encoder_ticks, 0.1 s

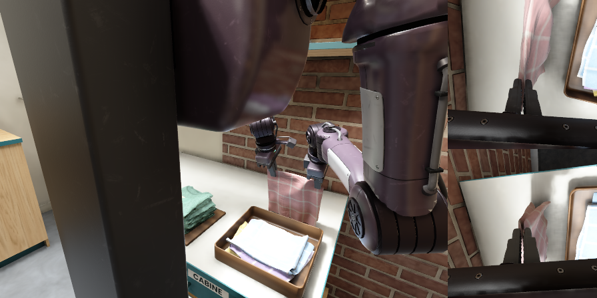R joints 4 11 -25 98 -6 -73 -57, 520 -80 180, 42 1 -91, -91 -2 -42, 3. L joints 79 24 -115 92 -45 -32 61, 518 78 181, 42 -10 -90, -91 -2 -42, 3. Torso joints 943. Base. Camera -225 -207 530, 78 54 -32, 57 -82 1
2090,2171,1759,3158,1978,1220,1399,3,2947,2318,739,3099,1535,1686,2747,3,943,0,0,2048

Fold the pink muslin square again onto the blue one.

2029,2230,1717,3224,2014,1247,1429,4,2935,2334,712,3172,1555,1613,2776,4,943,0,0,2048
